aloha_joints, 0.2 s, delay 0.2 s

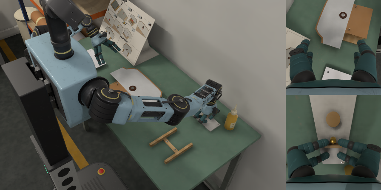R joints 63 22 -78 39 73 -72 17, 593 -253 842, 0 0 -100, 100 1 0, 18, tips 19 -17 109, 19 17 109, -19 17 109, -19 -17 109. L joints -15 41 22 111 84 -90 22, 391 316 971, 21 -62 -75, -95 -31 -1, 112, tips 19 66 131, 19 -66 131, -19 -66 131, -19 66 131. Torso joints 790. Base. Camera -197 -825 2004, 40 56 -73, 81 -58 0
[-0.261, 0.718, 0.382, 1.937, 1.468, -1.576, 0.378, 1.00, 0.019, 0.066, 0.131, 0.019, -0.066, 0.131, -0.019, -0.066, 0.131, -0.019, 0.066, 0.131, 1.107, 0.385, -1.367, 0.684, 1.276, -1.252, 0.293, 0.16, 0.019, -0.017, 0.109, 0.019, 0.017, 0.109, -0.019, 0.017, 0.109, -0.019, -0.017, 0.109, 0.790, 0.000, 0.000, 0.000]

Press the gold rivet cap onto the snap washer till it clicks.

[-0.260, 0.718, 0.381, 1.936, 1.468, -1.576, 0.378, 1.00, 0.019, 0.066, 0.131, 0.019, -0.066, 0.131, -0.019, -0.066, 0.131, -0.019, 0.066, 0.131, 1.105, 0.382, -1.366, 0.679, 1.275, -1.250, 0.292, 0.02, 0.019, -0.008, 0.109, 0.019, 0.009, 0.109, -0.019, 0.008, 0.109, -0.019, -0.009, 0.109, 0.790, 0.000, 0.000, 0.000]
